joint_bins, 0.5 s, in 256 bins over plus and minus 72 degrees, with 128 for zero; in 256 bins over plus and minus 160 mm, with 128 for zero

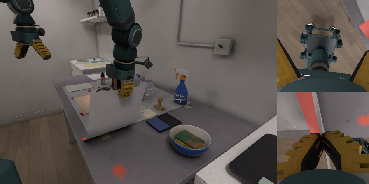R joints 9 15 -15 118 -3 35 23, 464 -341 232, 16 16 -97, -69 -69 -23, 0. L joints -29 28 -10 100 -16 60 30, 516 49 327, 0 0 -100, 0 -100 0, 87. Torso joints 107. Camera -16 -501 427, 91 19 -36, 21 -98 0

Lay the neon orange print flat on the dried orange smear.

179 137 146 137 185 113 42 0 128 128 128 128 128 128 128 254 128
